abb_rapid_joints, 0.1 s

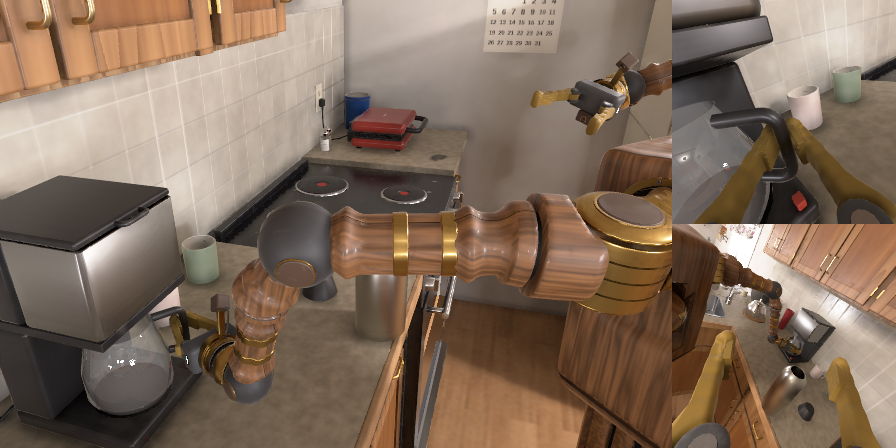R joints 139 48 38 115 36 -54 51, 384 -72 439, -18 98 -7, 95 19 25, 100. L joints 100 59 9 81 136 -66 -3, 539 611 119, 96 27 -4, 27 -96 0, 5. Torso joints 571. Camera -250 701 657, 81 -40 -43, -45 -89 -1
T_ROB_R: MoveAbsJ [139.0,48.0,38.2,114.8,35.6,-53.9,51.1], vmax, fine, tool0;
T_ROB_R: g_MoveTo 100.0;
T_ROB_L: MoveAbsJ [100.0,59.3,9.5,80.7,135.8,-65.7,-2.9], vmax, fine, tool0;
T_ROB_L: g_MoveTo 4.6;
Set_torso [571.2];

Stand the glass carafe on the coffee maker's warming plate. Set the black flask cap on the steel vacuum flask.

T_ROB_R: MoveAbsJ [138.9,47.8,38.3,114.7,35.7,-53.9,51.1], vmax, fine, tool0;
T_ROB_L: MoveAbsJ [99.8,59.2,9.6,80.4,135.8,-65.2,-2.3], vmax, fine, tool0;
T_ROB_L: g_MoveTo 0.0;
